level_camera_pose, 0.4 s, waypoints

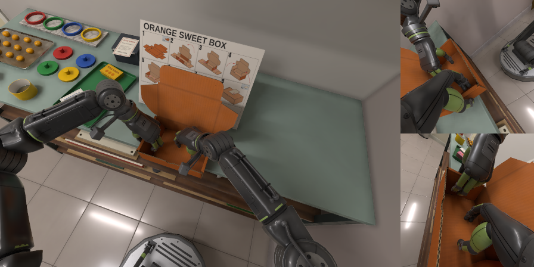R -9 633 261, 0 100 1, -69 -1 73, 52, tips 15 14 124, 24 79 125, 6 82 125, -10 41 65, -21 40 59. L -152 609 274, -19 98 6, -92 -19 34, 27, tips 15 -34 125, 24 -77 125, 7 -76 126, -10 -40 66, -22 -39 59. Base. Camera 1510, 6 89 46, 100 -6 0
R498658315500600501431499573052t500500500i500500500m500500500r500500500l500500500 L462652318481598506408481534027t500500500i500500500m500500500r500500500l500500500 B500500500

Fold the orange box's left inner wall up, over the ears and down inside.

R498660315501600500431501573055t500498501i500503500m500500501 L461652319492600502407492535017t501491498i500504500m499505499
